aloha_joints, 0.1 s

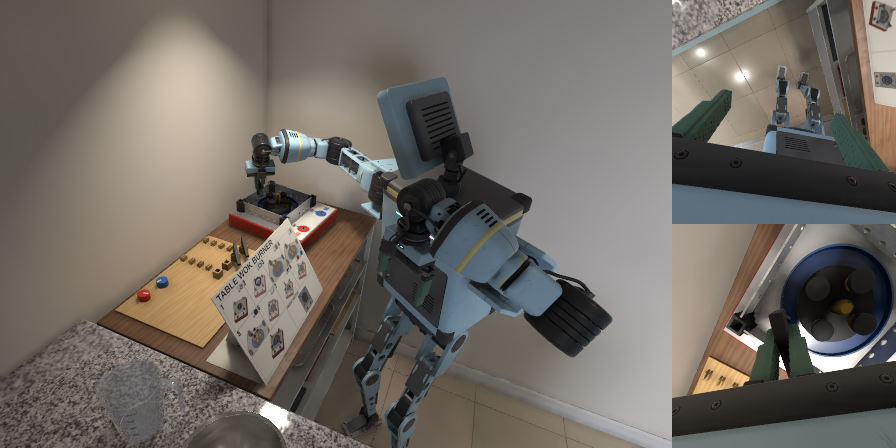R joints 104 101 -89 88 -106 95 89, 258 -735 1074, -6 -26 -96, -97 23 0, 12. L joints 133 41 -84 112 125 -105 78, 326 166 1286, 0 0 -100, 0 -100 0, 110. Torso joints 507. Base. Camera 834 578 1825, -51 -67 -54, -83 55 10
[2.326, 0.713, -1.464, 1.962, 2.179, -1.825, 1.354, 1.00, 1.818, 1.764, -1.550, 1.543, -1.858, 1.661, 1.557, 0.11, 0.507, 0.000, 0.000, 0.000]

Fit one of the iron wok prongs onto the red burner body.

[2.327, 0.714, -1.464, 1.962, 2.179, -1.825, 1.353, 1.00, 1.804, 1.824, -1.510, 1.438, -1.871, 1.645, 1.406, 0.00, 0.507, 0.000, 0.000, 0.000]
